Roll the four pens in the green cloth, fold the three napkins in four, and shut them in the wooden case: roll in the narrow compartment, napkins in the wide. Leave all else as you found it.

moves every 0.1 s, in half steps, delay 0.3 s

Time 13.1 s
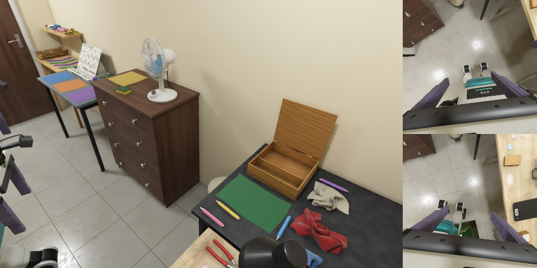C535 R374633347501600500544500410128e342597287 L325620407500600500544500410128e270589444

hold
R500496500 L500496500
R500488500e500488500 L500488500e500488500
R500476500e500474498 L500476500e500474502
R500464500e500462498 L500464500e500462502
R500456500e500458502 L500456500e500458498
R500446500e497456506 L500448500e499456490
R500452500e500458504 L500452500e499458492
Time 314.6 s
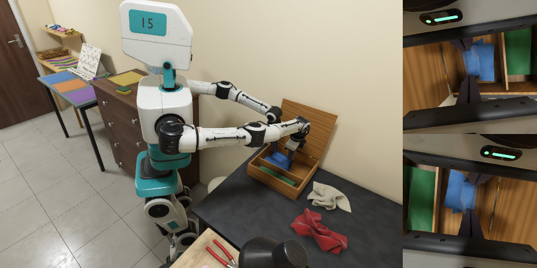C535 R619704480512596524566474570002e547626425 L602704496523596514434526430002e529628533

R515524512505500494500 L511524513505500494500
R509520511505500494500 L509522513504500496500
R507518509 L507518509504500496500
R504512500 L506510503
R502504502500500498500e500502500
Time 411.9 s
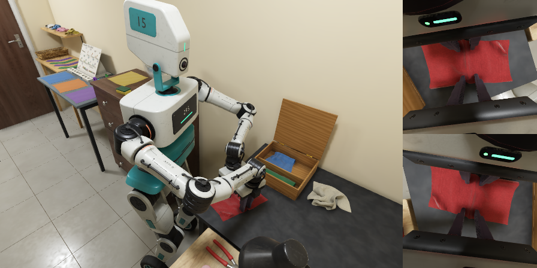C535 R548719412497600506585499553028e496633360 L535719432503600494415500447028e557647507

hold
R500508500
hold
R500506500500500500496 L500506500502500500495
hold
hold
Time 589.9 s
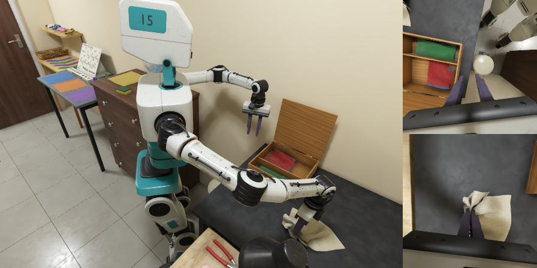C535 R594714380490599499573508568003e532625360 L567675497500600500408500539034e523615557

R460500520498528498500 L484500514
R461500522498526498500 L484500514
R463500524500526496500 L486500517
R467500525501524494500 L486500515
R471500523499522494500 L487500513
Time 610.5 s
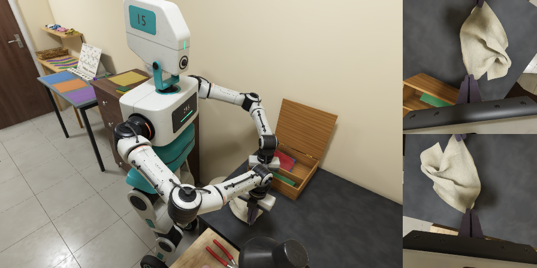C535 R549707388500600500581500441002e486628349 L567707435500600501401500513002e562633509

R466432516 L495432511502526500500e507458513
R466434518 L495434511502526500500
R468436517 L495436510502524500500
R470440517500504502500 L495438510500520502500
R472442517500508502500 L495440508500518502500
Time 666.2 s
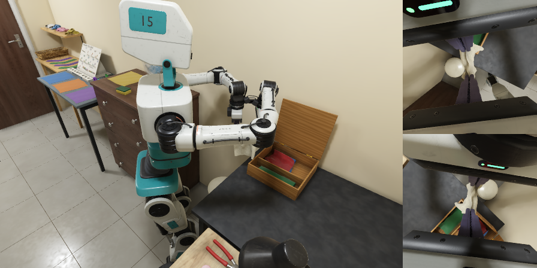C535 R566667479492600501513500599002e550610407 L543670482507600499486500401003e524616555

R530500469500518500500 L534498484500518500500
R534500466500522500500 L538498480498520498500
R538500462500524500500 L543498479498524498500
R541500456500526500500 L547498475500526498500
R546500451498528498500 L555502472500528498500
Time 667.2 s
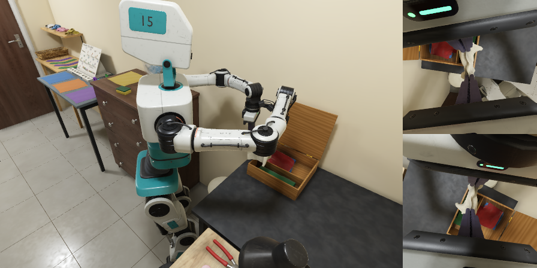C535 R582667463493600503546500589002e549611396 L561670473506600497454500411003e528615544

R521538470500516500500 L530538481500516498500
R516542482500512500500 L521542490500512500500
R509540493500508500500 L511540495
R504536500 L504534500498502498500
R502530502 L502530500
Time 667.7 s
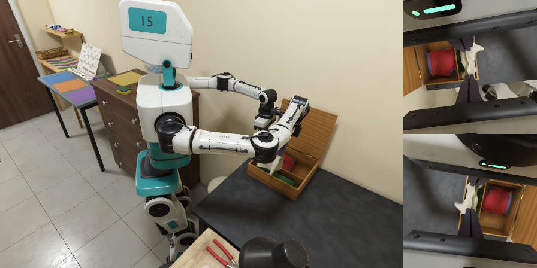C535 R591673451494600505566500575002e548613390 L574675467505600495434500425003e529617532

R500526502 L500526502500500500500
R500524502 L500522502
R500518500 L500518502
R500510500
L500502500
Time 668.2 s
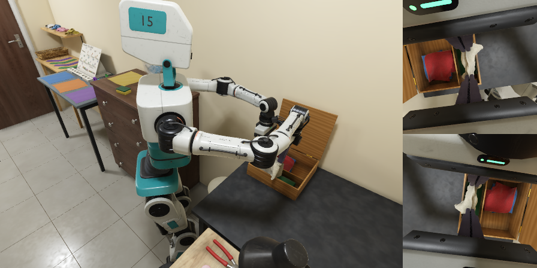C535 R593682450494600505569500573002e548618390 L576685466506600495432500427003e529622532

hold
hold
hold
hold
hold
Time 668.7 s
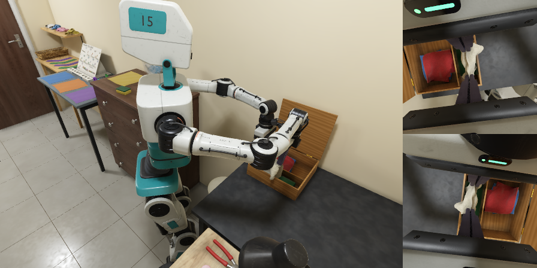C535 R593685450494600505569500573002e548619390 L576687466506600495432500427003e529623532

hold
hold
R505504507 L505504507
R513508513 L513508513
R518512518 L518512518
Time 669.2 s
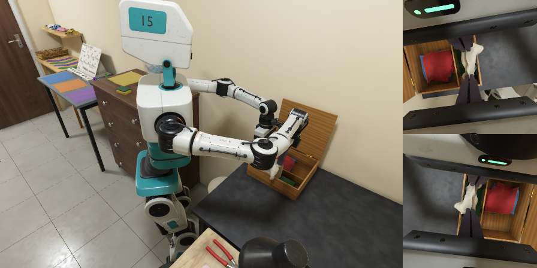C535 R593685450494600505569500573002e548619390 L576687466506600495432500427003e529623531

R522512521 L520512520e502496504
R524514523 L522512522
R525514527500500498500 L525512527
R529516531500500496500 L527514529502502498500
R533516534502500496500 L531516532
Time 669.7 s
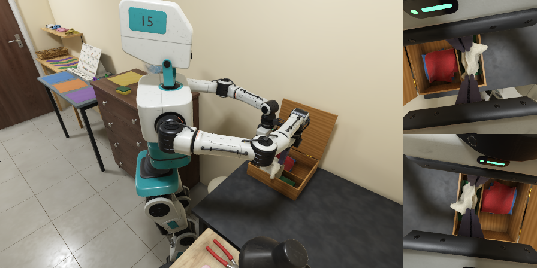C535 R596687454494600505569500573002e549620396 L579689470505600495432500427003e529624532

R536518534505500494500 L533518534504500496500
R538520536507500493500 L534518536507500493500
R538522538509500491500 L534518536509500491500
R540524541511502487500 L536520536511500489500
R542526541512502485500 L536524536514500485500
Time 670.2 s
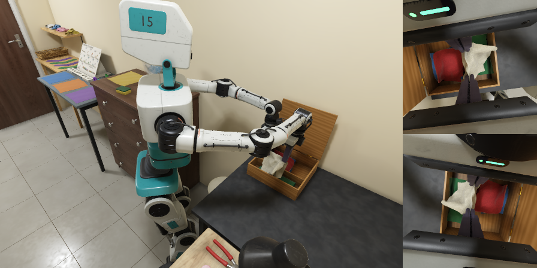C535 R604692463496600507568498573002e550622409 L587693478507600496431502427003e529625533

R540526539514500483500 L534524536514500485500
R536526536514500485500 L532524536514500485500
R534526534513500487500 L531524532513500487500
R529526529511500487500 L527524527511500489500
R525524525511500487500 L524522523509500489500
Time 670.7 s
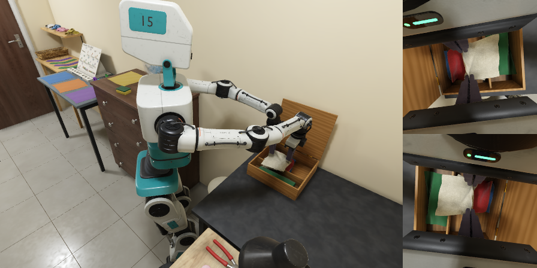C535 R614698474506598518567483572002e548626419 L596699488517598507432517428003e529626533

R522522521511500489500 L518518520509500489500
R518518516509502491500 L516516516509500491500
R515518514507502491500 L513516513509500493500
R511516511507500493500 L511514511509500493500
R509512507507500495500 L509510509507500493500
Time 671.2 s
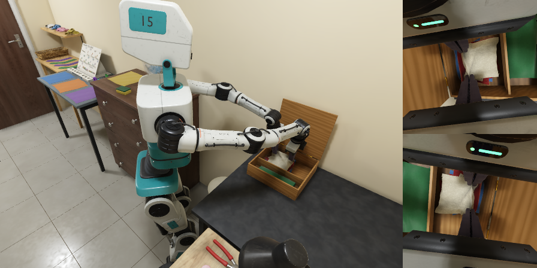C535 R621705481516594529565468569002e547631424 L603705495527595517435531431003e528629532

R507508507507500495500 L505508507505500494500
hold
R502502500
hold
hold
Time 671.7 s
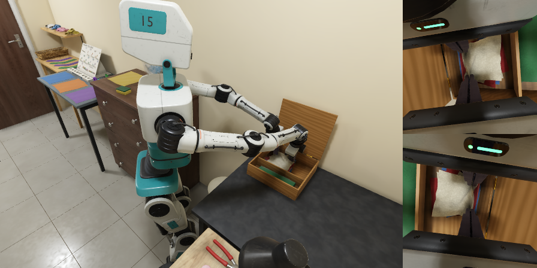C535 R624709484522591535563460567002e546634423 L606709498533591523437540433003e528631530

R500492498498500500500 L500492500
R498484498496500502500 L498484500498500502500e506482503
R498480496496500504500 L496480498496500504500e506480505
R496478496496500504500 L496478496495500506500e502488504
R495476493495500506500e504476504 L495476493495500506500
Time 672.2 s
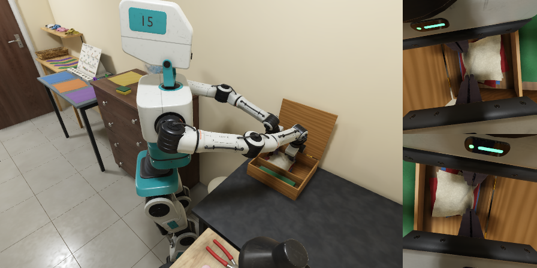C535 R624708484522591534563460567002e546634422 L606708498533591523437540433003e528631530

R493472491493500505500 L493472493495500506500
R491468491493500505500 L491470491495500506500
R487466489493500505500 L489470489493500505500
R484464484493500507500 L486466484491500507500
R480460480491500511500 L482462482491500511500
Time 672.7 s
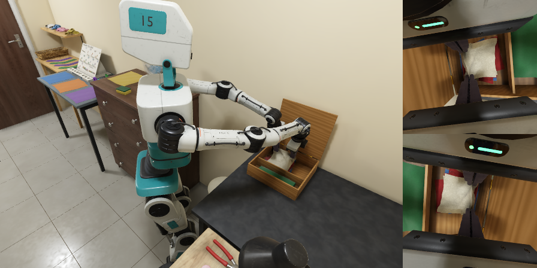C535 R623701482518594530564466569002e547629423 L605701497529594519436534431003e529626532

R477456475489500513500 L476460477489500513500
R473454473487500513500 L475456475489500513500
R471452471489500511500 L473452473489500511500
R469448468489500511500 L473450473489500511500
R467446466489500511500 L473450473489500511500
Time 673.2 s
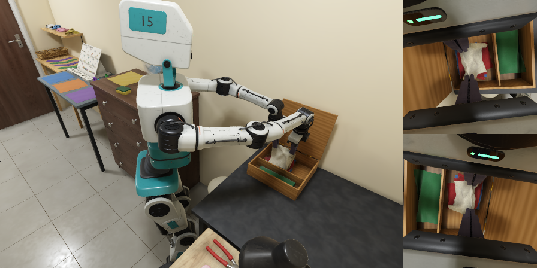C535 R618690477509597521567478571002e548622421 L600691492521597510433522429003e529622534

R467448466489500511500 L469450468489500511500
R464456464491500511500 L466458464491500511500e500476496
R460464459491500509500e504476462 L462466462493500509500
R455474455493500507500e502480444 L458476457493500507500
R453482453495500508500 L455482453493500505500
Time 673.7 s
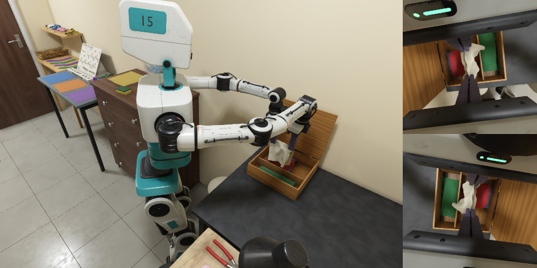C535 R609676468501599511568492573002e550615415 L592678484511599500432508427003e529617534

R455494453495500506500 L455494453496500504500
R458504457498500504500 L458504457498500504500
R462518462 L464516464
R471526469 L471524471
R482526482 L482528482
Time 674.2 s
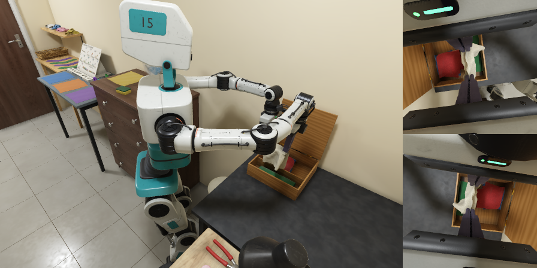C535 R598671456496600506568499573002e549611400 L581673471507600495432501427003e529615533

R493526493 L493528493
R498526498 L498526498
R498526498 L498526498
R498524498 L498526498
R500522500 L500524500
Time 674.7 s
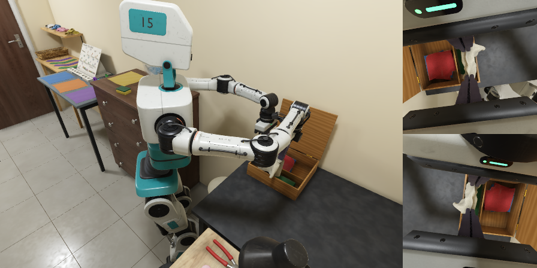C535 R592677450495600506568499573002e548615389 L575680466506600495432500427003e530619531

R500520500 L500522500e498504504
R500518500 L500520500
R500512500
L500504500
hold
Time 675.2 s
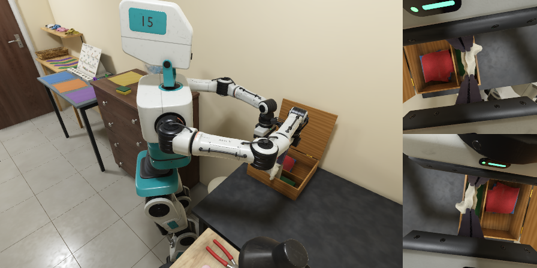C535 R592683450495600506568500573002e547618388 L575686465506600495432500427003e529622531

hold
hold
hold
R504506502 L504508502
R505514507 L505516507
R509520509 L509520511
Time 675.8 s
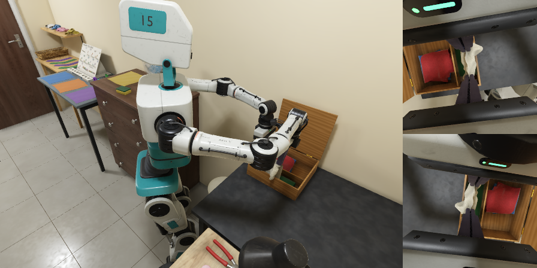C535 R592685450495600506568499573002e547618388 L575687466506600495432500427003e529622531

R513520511 L513522513
R516520518 L516522516
R520522520 L520522520
R523522525 L523520525
R527522529 L525520527
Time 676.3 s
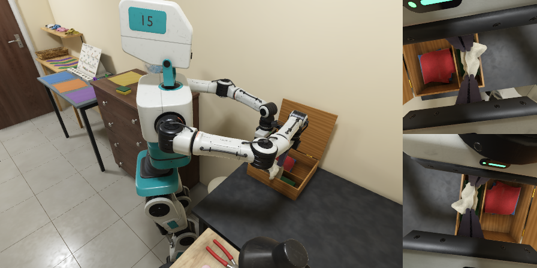C535 R594689452494600506568500573002e548620392 L577692468505600495432500427003e529624532

R529520529 L525516527
R529516529 L525514527
R529514529 L525512525500500498500
R527512527502500496500 L525510525502500496500
R524512523503500494500 L522508522504500496500
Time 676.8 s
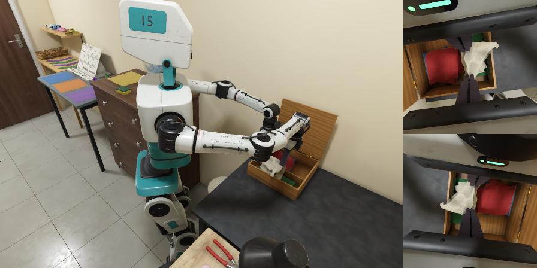C535 R601695459494600506568500573002e549623404 L584697475505600495432500427003e528627533

R522510519503500494500 L518508520504500496500
R518508518504500496500 L516508516504500496500
R514506516504500496500 L513506513502500496500
R507504507 L507502507502500498500
L502500502
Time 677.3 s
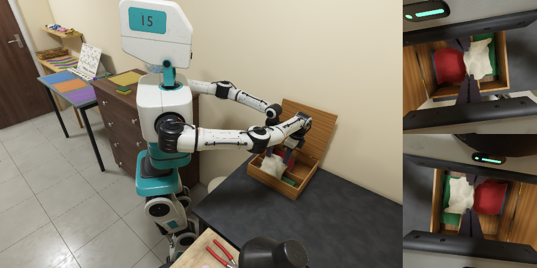C535 R607698466497600508568497573002e549624416 L590699481508600497432504427003e528628533

hold
R500500500
hold
R504502504500500498500 L504502504
R511506511504500496500 L509506509502500498500
R514512516507500495500 L513510513502500496500
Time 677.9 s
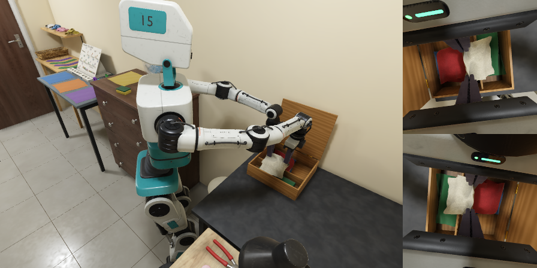C535 R609699467498600509568495573002e549625418 L591700483509600499432505427003e528628533

R518514518507502493500 L516510518502500496500
R522514521509500491500 L520512522504500496500
R524516523511500489500 L522516522505500494500
R524520523511500487500 L524518523507500493500
R525520525511500487500 L525518525509500493500
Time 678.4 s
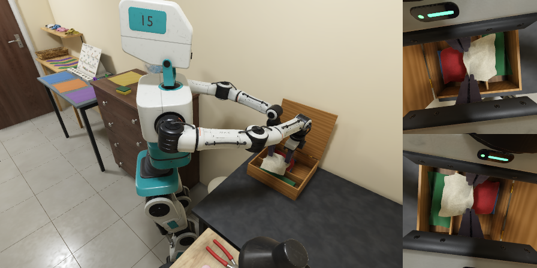C535 R612701471502599514568488572002e548626420 L594702486511599501432508427003e528628533

R525520525511500489500 L525518525509500491500
R525518525511500489500 L525516525509500489500
R525516525511502489500 L523514525511500489500
R524516523511502489500 L520514522511500489500
R520512520509500489500 L518510518509500491500
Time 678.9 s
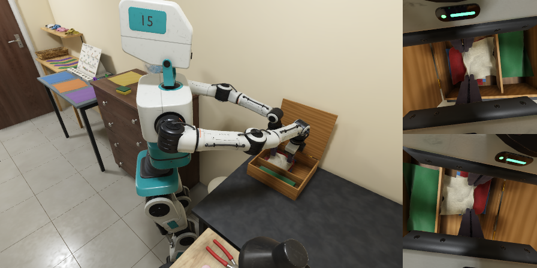C535 R618706478512596525566474570002e547630421 L601707493518598508433518428003e528630531

R516508516507500491500 L516508516507500493500
R513506511507500493500 L511506511507500495500e500494496
R509504509505500494500 L507504509507500495500
R508502505504500496500 L506500505
hold
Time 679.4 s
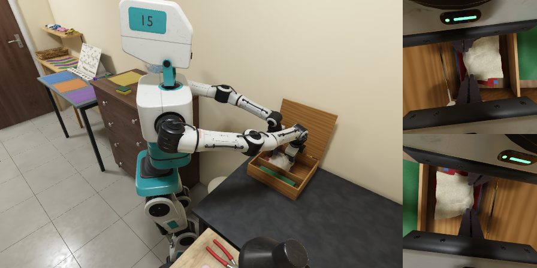C535 R624709483520592533563462567002e546633424 L606710498526595516435529430003e528631530

hold
R500500500 L500500502
R500500500498500500510 L500500502500500500510
R500500500498500500506 L500500500500500500506
R500500500500500500500 L500500500
R500500500
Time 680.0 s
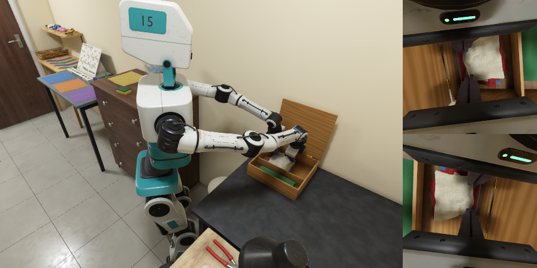C535 R625710484522591535562459566002e546635423 L607710499528594518435532431003e528630529

hold
hold
hold
hold
hold
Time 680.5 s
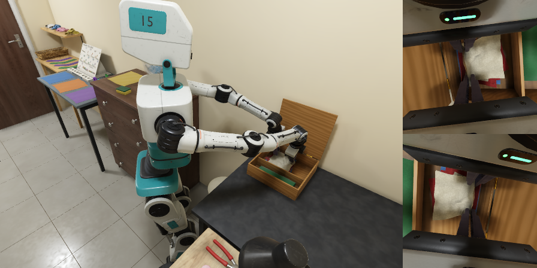C535 R625710484522591535563459567006e546634423 L607710499527594518435532431007e528631529

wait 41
R500500500500500500506 L500500500500500500506
hold
hold
hold
hold
hold
hold
hold
R504498502502500498503 L502496502505500494506
R505496507505500494500 L504492504511500489511
R507494507507500493500 L507490509514500485500
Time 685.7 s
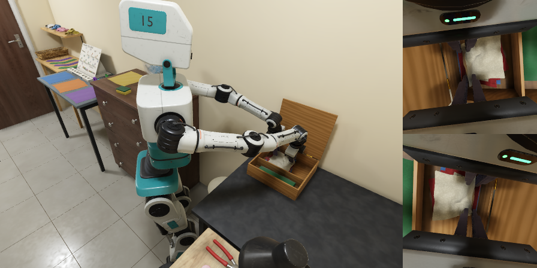C535 R624710484522591535563459567012e546634423 L607710499528594518435532431013e528631529

R506492505507500495500 L511490509513500487513
R504488504e502492486 L509488509509500491500
R500480502e504484486 L504482502504500496500
R498468498 L500470502
R495460493498500504504 L496460496498500504500
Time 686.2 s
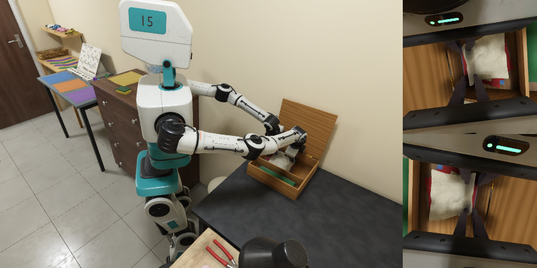C535 R626708486526589539561454565015e546635419 L608708501536589527439544435027e528630530

R488452485493500507500 L489448489493500507500
R480442482491500509506 L480444480491500509500
R475442475489500511500 L476442477489500509500
R473448471489500511508 L475448473489500511500
R473454473489500511500 L475454473489500513500
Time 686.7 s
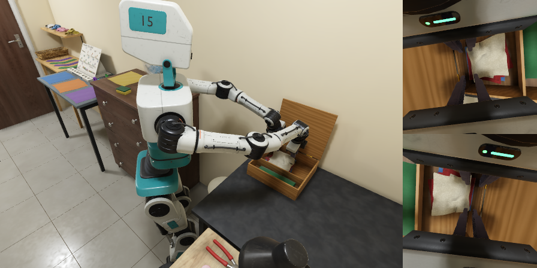C535 R625699484524590537562456566015e548630415 L608699500535590526438543434026e529625532

R473460471489500513500 L473462473489500513500
R475468475489500513500 L475468475489500511500
R478476479491500509500 L478474478491500509500e500480502
R487486487e502486496 L487486487e502486500
R497496494498500502500e500486498
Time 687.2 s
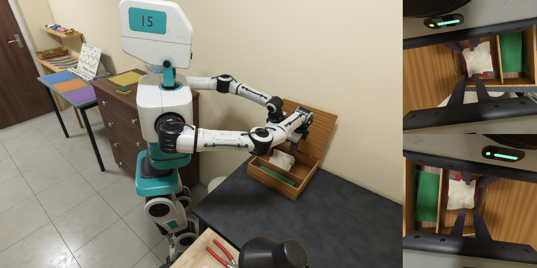C535 R618685477515595527566470569023e550621411 L601686493526595516434530431026e529619534

Re500492502
hold
R500498500
hold
hold
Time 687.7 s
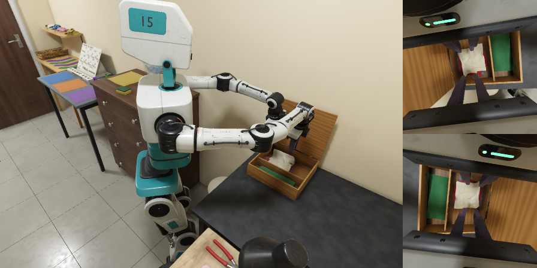C535 R615682474511597523567476570023e550618410 L598682490522597512433524430026e529617534

R506518505502500498496 L506516505500500500495
R511536509504500496490 L511534511500500500487
R515546512504500496500 L515546514
R517548514507500495493 L517548514500500498481
R516550516507500493500 L517550514502500498500
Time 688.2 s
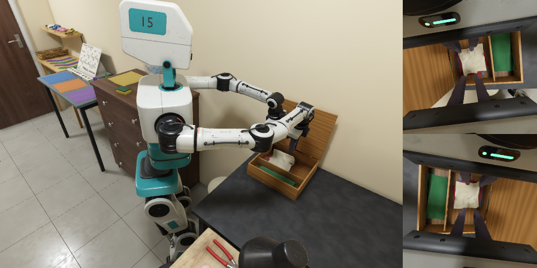C535 R615683474512597523566475570023e550618410 L598683490522597512433525430026e529617534

R515552514507500491500 L515552514502500498497
R515552514507500493500 L513552511502500496500e497522494
R513550511507500495494 L513550511505500494495e497520490
R511544513507500495500 L511546511507500493500e497516492
R511540511505500494500 L511540511507500493500e497518492
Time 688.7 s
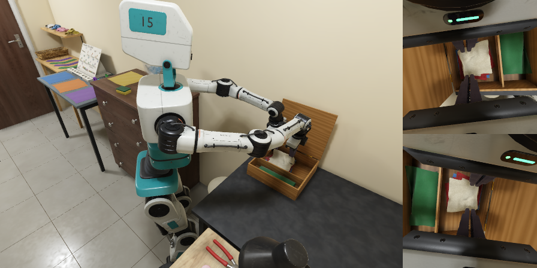C535 R619697478517594529565468569006e549627412 L602697494523596513434526430004e529625532

R513528511505500492500 L513528511507500493500
R513516513505500492500 L513516511509500491500
R513508513507500495500 L513508513509500489500
R514506516507500495500 L515504514509500491500
R515504514505500494500 L514504516509500493500
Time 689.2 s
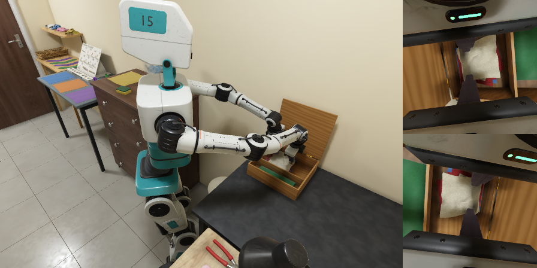C535 R622708481521592534563461567000e547633416 L606708497528594519435533431000e528629530

R511502511504500496500 L511504511507500493500
R509502509502500496500 L509502509507500493500
R507502507 L507500507505500494500
R504500504 L504500504
R502500502502500500500
